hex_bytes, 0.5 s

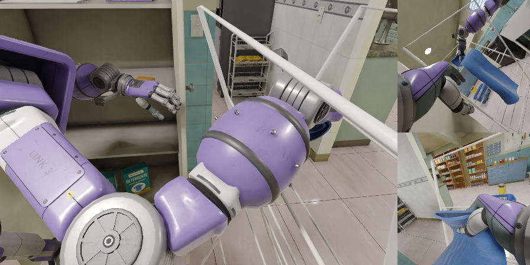R 238 244 483, -3 64 76, 99 -10 12, 3, tips 16 33 126, 21 50 126, 3 52 126, -12 48 122. L -94 340 646, 68 73 -3, -62 59 51, 64, tips 15 -7 125, 21 -86 125, 4 -87 125, -13 -87 122. Camera 1342, 0 54 84, 100 -1 0

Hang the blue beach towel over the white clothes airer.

3FE6E58B4A7E5879B4FFF80080080080080080080080080080080080081D8579DC66751EA9A3107FF83B8018017C18017FF7C28007FF7B9801
